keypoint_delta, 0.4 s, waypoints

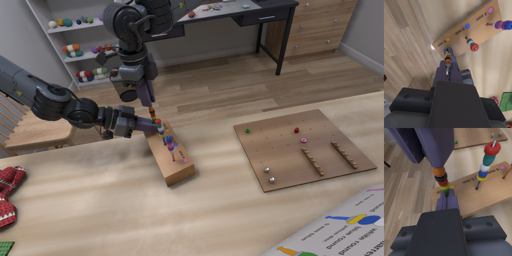R -166 439 462, 83 52 19, 22 0 -98, 5. L -162 334 463, 0 100 0, -30 0 -95, 13. Base. Camera 512, -7 70 71, 99 10 0

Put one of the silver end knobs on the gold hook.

R500499501500502496498502505 L500509499504500513496500489 B500500500
